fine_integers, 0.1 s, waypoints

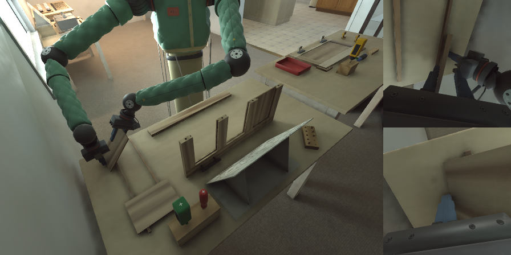R 745 -484 13, 0 0 -100, -49 87 0, 0. L 691 -394 115, 31 -56 -77, 38 -67 64, 34. Base. Camera 1365 -35 782, -72 2 -69, 9 99 -7
74523,-48436,1252,8007,-30347,-5,0,69121,-39428,11514,23780,6327,2222,3367,0,0,0

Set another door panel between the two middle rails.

74516,-48341,1343,7920,-30429,-19,15,69122,-39406,11555,23891,6350,2194,3362,4,-6,-1
